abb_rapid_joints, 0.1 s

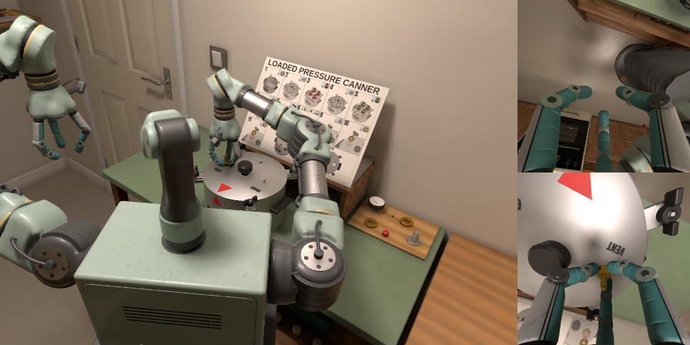R joints 98 4 -77 70 -139 136 144, 539 14 170, -1 -3 -100, 62 78 -3, 16, tips 0 -16 145, 15 5 145, -11 11 145. L joints 154 65 -110 114 -112 150 -85, 302 353 328, 0 0 -100, 24 -97 0, 41, tips 0 29 146, 25 -14 146, -25 -14 146. Torso joints 313. Base. Camera -371 -131 771, 82 4 -57, 8 -100 4
T_ROB_R: MoveAbsJ [97.9,4.4,-77.4,69.7,-138.5,136.1,144.0], vmax, fine, tool0;
T_ROB_R: g_MoveTo 15.9;
T_ROB_R: Set_thumb [0.0,-16.2,145.3];
T_ROB_R: Set_index [15.0,4.9,144.7];
T_ROB_R: Set_middle [-10.9,11.5,145.0];
T_ROB_L: MoveAbsJ [153.8,64.5,-109.8,113.9,-111.6,150.3,-85.1], vmax, fine, tool0;
T_ROB_L: g_MoveTo 41.5;
T_ROB_L: Set_thumb [0.0,28.9,146.5];
T_ROB_L: Set_index [25.0,-14.0,146.1];
T_ROB_L: Set_middle [-24.7,-14.4,146.5];
Set_torso [313.4];
Set_base [0.0,0.0,0.0];

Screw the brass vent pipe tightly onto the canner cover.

T_ROB_R: MoveAbsJ [96.6,4.1,-75.1,69.5,-142.7,139.4,161.5], vmax, fine, tool0;
T_ROB_R: g_MoveTo 1.1;
T_ROB_R: Set_thumb [0.0,-8.8,141.3];
T_ROB_R: Set_index [2.1,5.9,138.7];
T_ROB_R: Set_middle [-4.9,-2.5,139.0];
T_ROB_L: MoveAbsJ [153.7,64.5,-109.8,113.9,-111.6,150.2,-85.0], vmax, fine, tool0;
T_ROB_L: g_MoveTo 41.9;
T_ROB_L: Set_thumb [0.0,28.7,146.4];
T_ROB_L: Set_index [24.7,-14.7,145.9];
T_ROB_L: Set_middle [-24.7,-14.5,146.4];
